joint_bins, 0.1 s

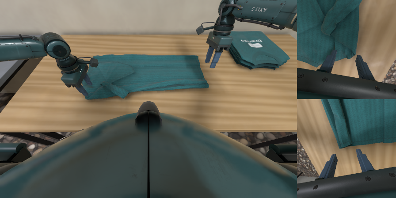R joints 101 34 -116 61 -67 92 -68, 535 -294 915, -27 -1 -96, 96 0 -27, 50. L joints 103 59 -119 110 90 -71 -43, 424 284 861, 0 0 -100, -100 3 0, 50. Torso joints 361. Base. Head 0 57. Camera 99 0 1275, 54 0 -84, 0 -100 0

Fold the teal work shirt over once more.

128 128 128 128 128 128 128 116 127 121 131 123 131 127 121 116 128 128 128 128 128 128
